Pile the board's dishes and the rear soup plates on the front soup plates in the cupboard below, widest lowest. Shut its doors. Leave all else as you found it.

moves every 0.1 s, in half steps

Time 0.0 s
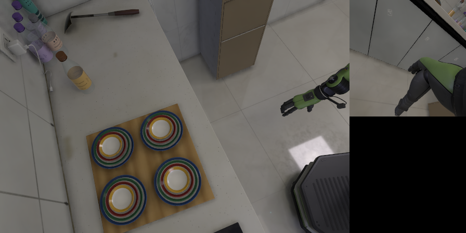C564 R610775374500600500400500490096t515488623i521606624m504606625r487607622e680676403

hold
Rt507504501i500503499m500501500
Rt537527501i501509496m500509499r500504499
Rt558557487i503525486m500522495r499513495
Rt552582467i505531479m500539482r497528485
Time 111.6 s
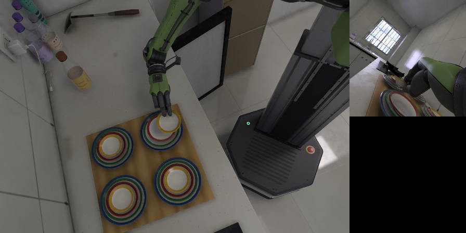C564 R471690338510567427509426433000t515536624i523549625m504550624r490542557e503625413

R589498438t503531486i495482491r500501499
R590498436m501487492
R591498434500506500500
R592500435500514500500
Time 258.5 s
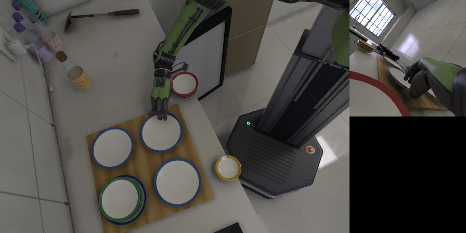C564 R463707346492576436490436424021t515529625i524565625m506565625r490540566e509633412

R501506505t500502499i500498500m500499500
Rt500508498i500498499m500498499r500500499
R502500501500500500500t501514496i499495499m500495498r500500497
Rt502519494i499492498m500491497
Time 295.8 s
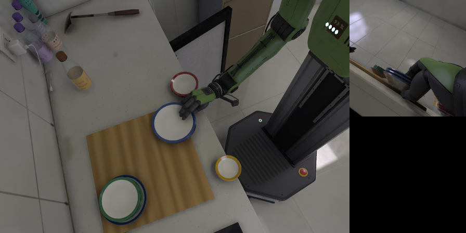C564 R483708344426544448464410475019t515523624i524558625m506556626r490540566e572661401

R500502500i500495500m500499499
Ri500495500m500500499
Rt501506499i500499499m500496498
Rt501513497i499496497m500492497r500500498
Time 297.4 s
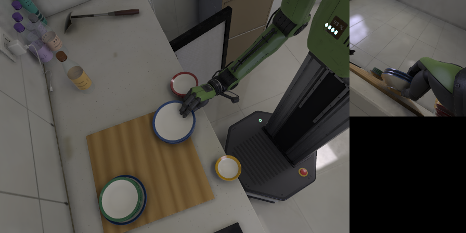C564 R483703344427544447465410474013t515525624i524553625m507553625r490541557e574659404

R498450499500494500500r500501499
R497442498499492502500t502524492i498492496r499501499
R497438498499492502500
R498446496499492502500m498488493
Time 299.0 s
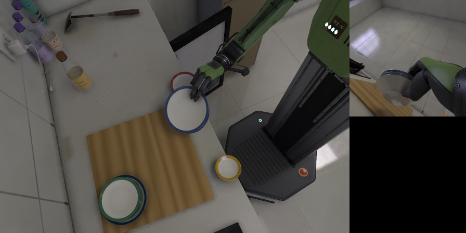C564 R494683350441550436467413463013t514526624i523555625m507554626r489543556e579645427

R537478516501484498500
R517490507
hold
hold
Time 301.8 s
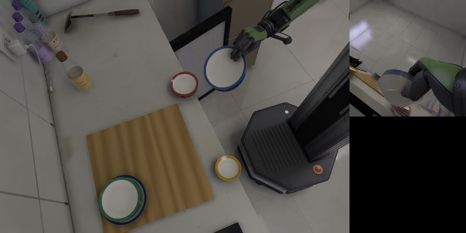C564 R531683387432552448459415469013t515526624i523555625m506553626r489543556e628641447

R501522498e501526498
R501528498i499491497e501534498
R501534498m498488493e501540498
R501542498e502542497
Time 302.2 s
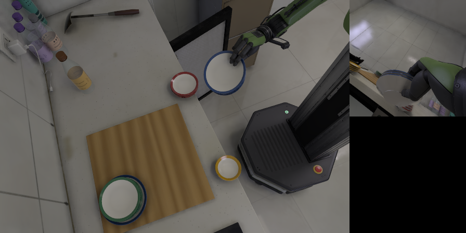C564 R531690387432552448459414469014t514525624i524554625m505554626r489543556e628648447

R502548497i498492497e503548495
R502552497m501489494e503550490
R502550497e501548494
R502546497t503525492e502546497
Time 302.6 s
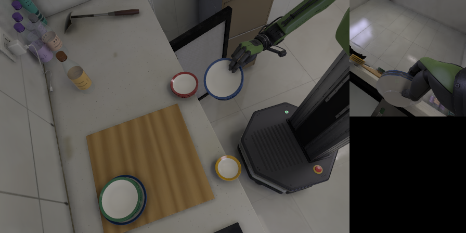C564 R531701388432552449458415469014t513525624i523554625m507554626r489543556e628658446

R502546497m499489493e501546498
R502544497m498488493e501546498
R500542496e501544498
R500546496m500489493e502546497
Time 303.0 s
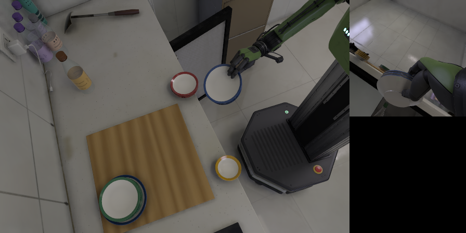C564 R531711388432552449458415469014t513525624i523554625m504553626r489543556e628668446

R502548497e502546497
R502546497e502546497
R501542494m498488493e501544498
R500542496e501544498
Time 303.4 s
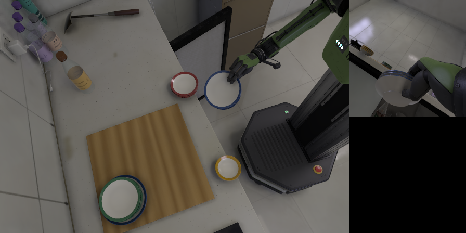C564 R531721388432552449458415469014t513526624i523554625m506554626r489543556e628678446

R500544496e501546498
R502546497t504525492m500488493e502546497
R502546497m501489494e502546497
R502546497e502546497
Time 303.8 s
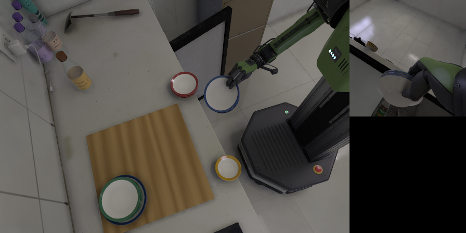C564 R531731388432552449458415469014t513525624i523554625m506554626r489543556e628688446

R500546496m500489493e502546497
R500546496m499488493e502546497
R500544496e501546498
R500544496e501546498
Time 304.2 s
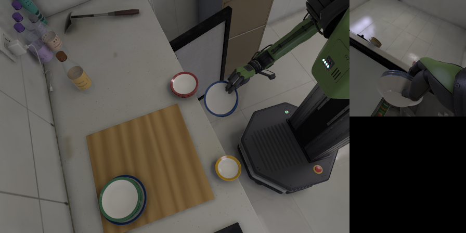C564 R531741388432552449458415469014t513525624i523554625m506554626r489543556e628698446

R500542496e501544498
R502544497m500489493e501544498
R502546497e502546497
R502546497e502546497
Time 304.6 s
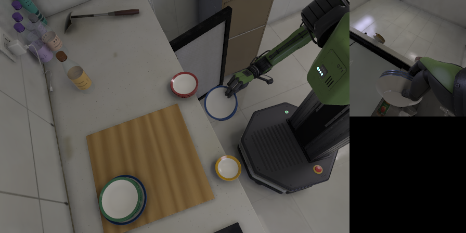C564 R531751388432552449458415469014t514525624i523554625m507554626r489543556e628708446

R500544496m498488493e501546498
R500544496e501546498
R500544496e502546497
R502544497t504525492e501546498
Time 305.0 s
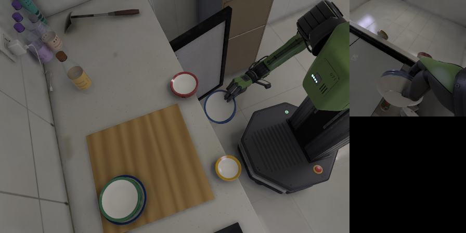C564 R531761388432552449458415469014t514525624i523554625m506554626r489543556e628718446

R502542497e501544498
R502538497e499542502
R500532496m500489493e498540503
R502524497e499532502
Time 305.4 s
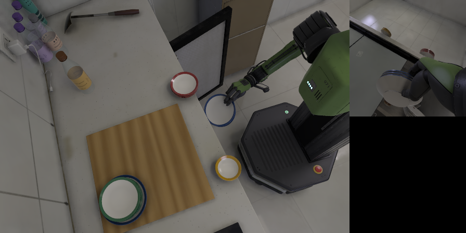C564 R531770387432552448458415469014t514525624i523554625m507554626r489543556e628727447

R501516498e501520498
R500508500m498488493e501510498
R500502500
hold
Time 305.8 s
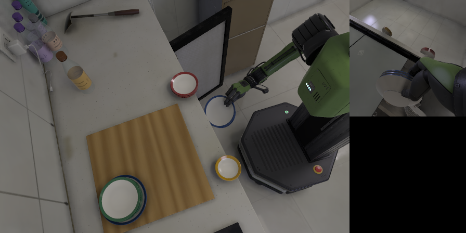C564 R531771387432552448459415469014t514525624i523554625m508554626r489543556e628730447

hold
hold
R479496500t504525492
R456494500500500500500
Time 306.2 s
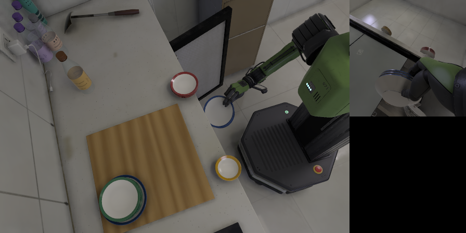C564 R528771387432552448458415469014t515525624i523554625m508554626r489543556e627731447

R431492500503502499500m497487493
R414490501504506498500
R402486499502510497500m498488493
R399488500502514497500m499489493
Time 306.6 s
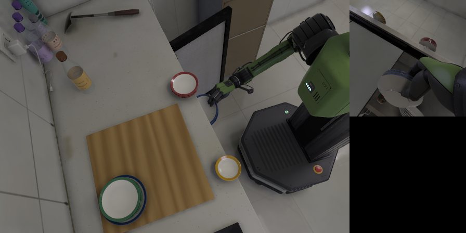C564 R509769388431556453454417469013t515525624i523555625m507553625r489543556e615736447

R400488498502518497500
R398486497502520497500t502525492m497489493
R397486499501520498500
R397488499501522498500m499490494
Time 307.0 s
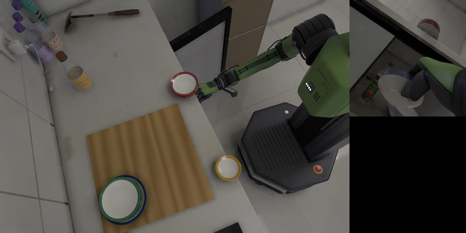C564 R487767389427559464447419475013t515525624i523555625m505553625r489543556e602743440

R398488497502522497500m500491495
R396486496502520497500
R394486497502520497500t502525492m499490494
R393484498502518497500i499492497
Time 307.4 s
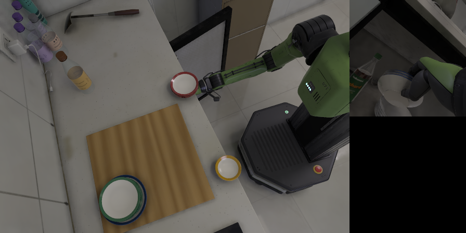C564 R467765389426562475441421481014t515525624i523555625m506553625r489543556e586748430

R393484498502516497500m499490494
R394484499502516497500t502525492
R396484500502514497500i498493497
R402482502501512498500t502525492m500491495
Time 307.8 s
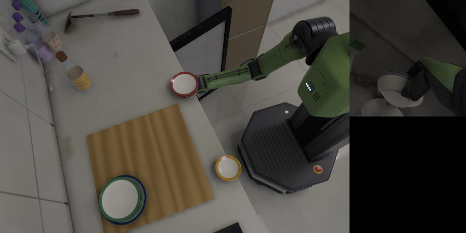C564 R443763390426565485436424488014t515525624i523555625m505553625r489543556e567748419

R421484501501508498500
R441486503501506498500i499492497
R468490503500504500500t501525492m500490494
hold
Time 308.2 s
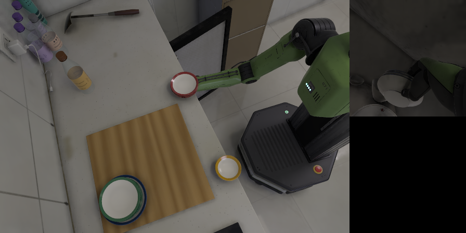C564 R432762390427567489434426490014t515526624i524555625m507553626r489543556e555745413

hold
R501494503m498489494
Rt503524492m498488493
hold
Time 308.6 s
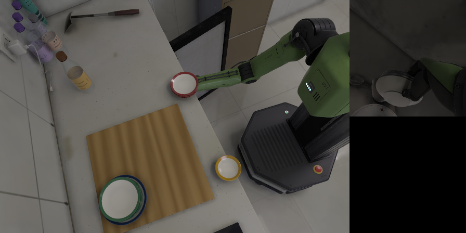C564 R432762390427567489434426490014t513526624i524555625m506554626r489543556e555745413

hold
hold
hold
hold
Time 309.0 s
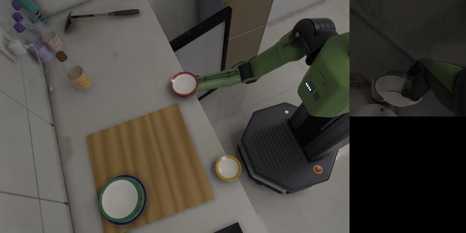C564 R432762390427567489434426490014t513526624i524554625m507554626r489543556e555745413

Rt504524492
hold
hold
hold
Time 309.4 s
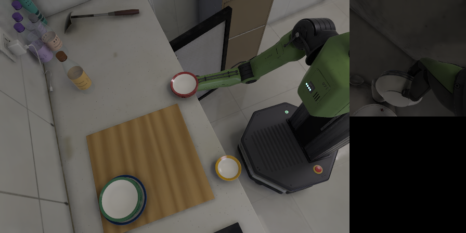C564 R432762390426567489434426490014t514526624i524555625m507554626r489543556e555745413

hold
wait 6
Rt504525492
hold
hold
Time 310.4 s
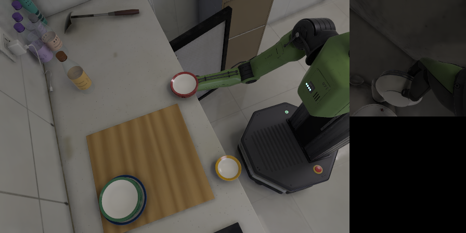C564 R432762390426567489434426490014t514526624i524555625m507554626r489543556e555745413

hold
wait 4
R481504505500502500500t504525492
R460518509500504496500
R447530511500506496500
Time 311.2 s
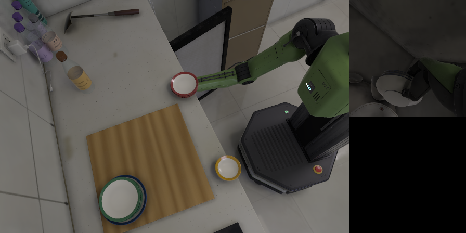C564 R426765391428569490432427492014t515526624i524555625m507554626r489543556e551743411

R451538513500506496500
R481538510
R515536506501500498500
R535534507502498501500
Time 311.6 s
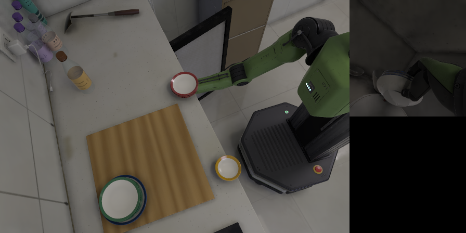C564 R424775392430571492430429493013t515526624i524555625m507554625r489543556e544739407

R537534508501496503500
R535538507
R532544505500498500500
R528548504500498500500m499490495
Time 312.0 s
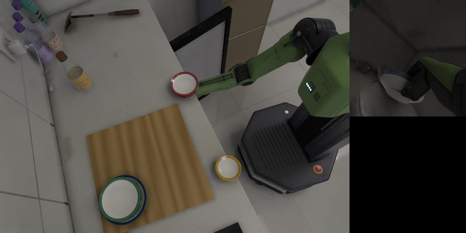C564 R431782394429570490431428491012t516526624i524554625m507553624r489543556e550742409

R524552502
R513550501
R503544499i499494498
R494538499i499495498
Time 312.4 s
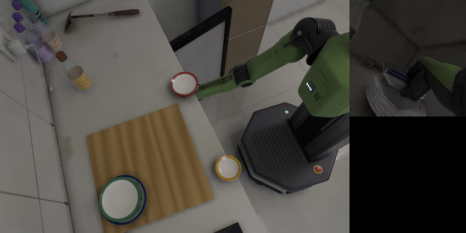C564 R434791394429569490431428491014t516524624i524552624m507552624r489543556e549742407

R492534498499502497500t501521495i499497499m499493497
R495520497t500508499i499500500m499498500
Rt500501499i500502500m500501500
Rt501501499i501504500m500503500
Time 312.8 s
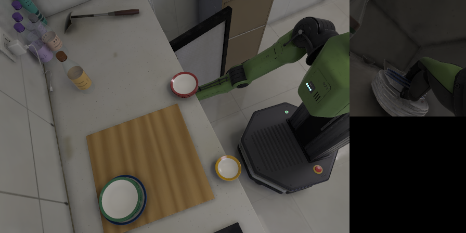C564 R433795394429569490431428492016t516520625i523552624m506552624r489543556e543739404

Rt501499499i501505500m501504500
R501504498501500498500t501499499i501505500m501505500
Ri500503501
hold
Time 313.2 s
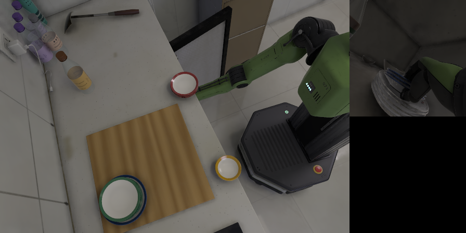C564 R433795394429570491431428491023t515519624i524557624m507557624r489543556e543739404

hold
Rt502499500
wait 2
R510498503500500500500t502497500i500510500m500511501r500498504
R516488504499498502500t502498500i500511500m499511501r501497506
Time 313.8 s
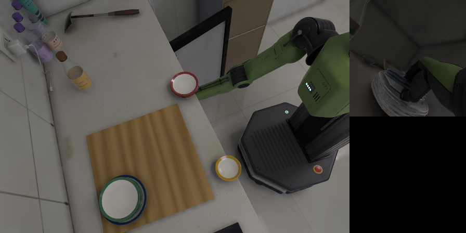C564 R434794393429570490431428491030t516518624i524562625m508563624r489542558e545740405

R522488506t501499500m499510501r501497507
R522494506500498500500t500501500r501499506
R522494506t499503500r500500504
R522494506500498500500t498503500i500501501r500501503
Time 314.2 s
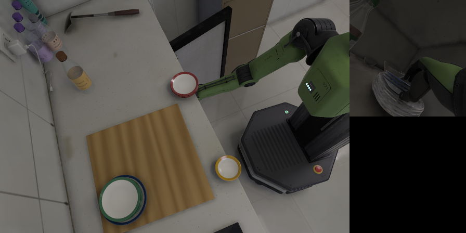C564 R438792394429570489431428490035t517518624i524568625m507569625r490540565e553744409

R522496506
R522496506500498500500
R520494505t498500500
R520494505501498498500
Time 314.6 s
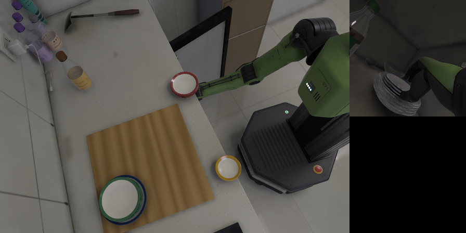C564 R442791395429570488431428489034t515520624i524569626m507569625r490540566e559747412

R522494506t500501500
R523490504499498497500t500503500
R523474504501500491500t501504500
R522458501503502488500
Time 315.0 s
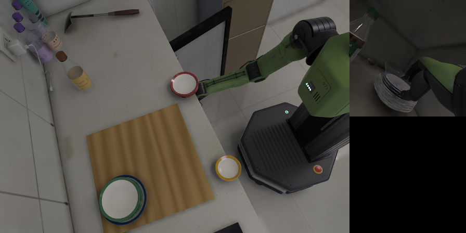C564 R448787397433573489428432488031t515523624i524569626m507569625r490540566e565748416

R519448499503502488500t500502500
R513452498502504489500
R505468499
hold
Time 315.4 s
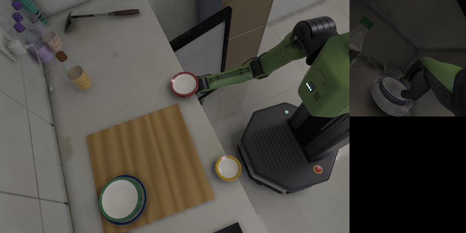C564 R450779397437577491424436489030t515524624i524569626m507569625r490540566e570749421

hold
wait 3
R499500497
hold
R499498497
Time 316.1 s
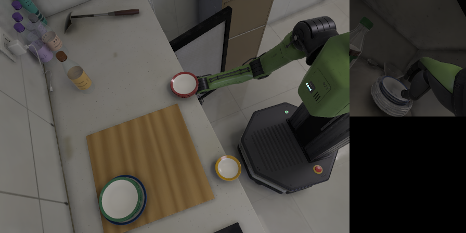C564 R450779396437577490424436489030t515524624i524569626m507569625r490540566e569749420

hold
hold
R500500500
R511492497500498500500t500502499i500497499
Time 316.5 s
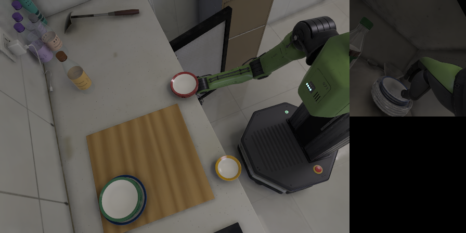C564 R450779396437577490424436489030t515524624i524569626m507569625r490540566e569749420

R529476489499496502500t501511498i499493499m499495499r500500499
R549462482498494503500t500503500i500497500m500499500r499500500
R569456477501490503500t501511498i499494499m500495499r500500498
R581454475501490503500t499497501i500501500m500499501r500500501
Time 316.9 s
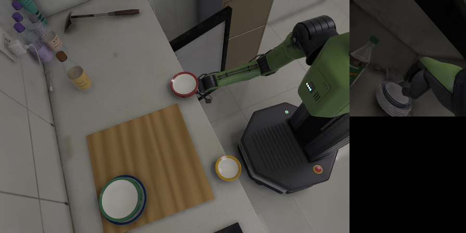C564 R460772393436576487425435486020t515531624i523564625m506567625r490540565e578749425

R588454472499488502500
R590454468499488502500
R589456466499488502500
R591458462500488500500t500499500
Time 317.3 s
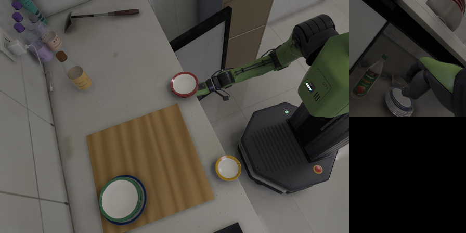C564 R478762386437575482428434480022t515528624i523565625m506566625r490540566e593748431

R592462460500490500500
R589464461500492500500
R587464465500494500500
R577468470
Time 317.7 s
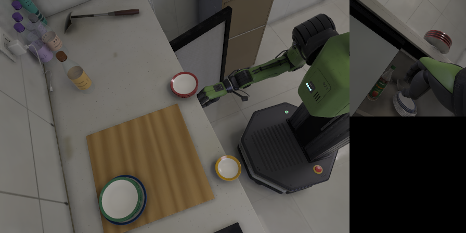C564 R498754377438575478429434475022t515528624i523565625m506566625r490540566e608748429

R562474476
R538484485
R516494496
hold
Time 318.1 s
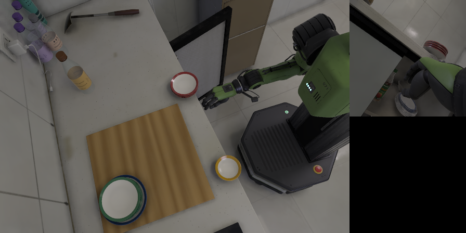C564 R507750374438575478429434475022t515528624i523565625m506566625r490540566e618748423

hold
R500500500
hold
hold
R501500498
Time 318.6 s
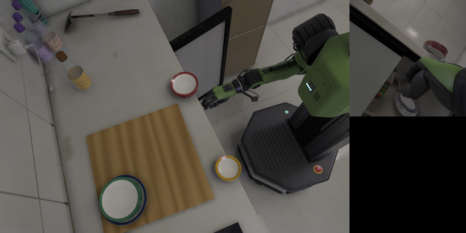C564 R507750374438575478429434475022t515528624i523565625m506566625r490540566e617748423

hold
hold
hold
R500498500
R500490500e500492500
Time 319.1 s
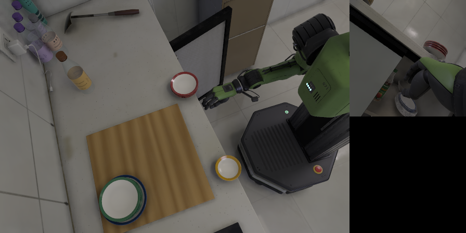C564 R507750374438575478429434475022t515528624i523565625m506566625r490540566e618748423

R500478500e501478498
R501468498500500500500e502466497
R501458498e499460497
R500450500e496460502
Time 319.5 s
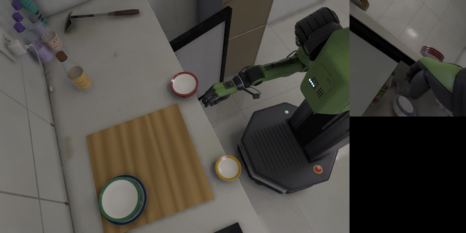C564 R507742374438575478429434475022t515528624i523565625m506566625r490540566e618742423

R500450500e495460504
R500458500e497460501
R500460500e498460499
R500460500e498460499
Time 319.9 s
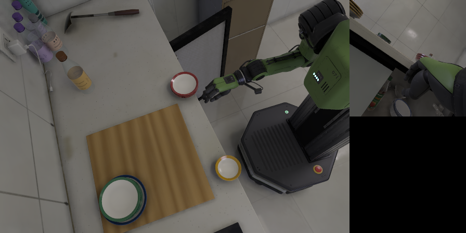C564 R507732374438575478429434475022t515528624i523565625m506566625r490540566e617733423

R500460500e501460498
R500460500e499460497
R500462500e501460498
R500460500e498460499
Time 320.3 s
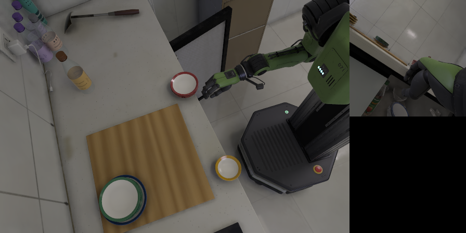C564 R507724374438575478429434475022t515528624i523565625m506566625r490540566e617724423

R500462500e501460498
R500460500e499460497
R500460500e499460497
R500460500e498460499
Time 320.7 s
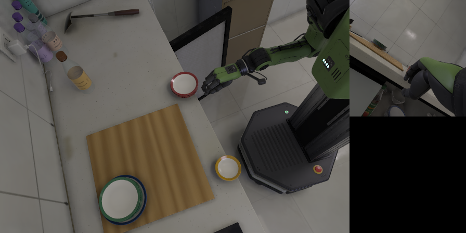C564 R507716374438575478429434475022t515528624i523565625m506566625r490540566e617715423

R500462500e501460498
R500462500e501460498
R500460500e501460498
R500460500e501460498
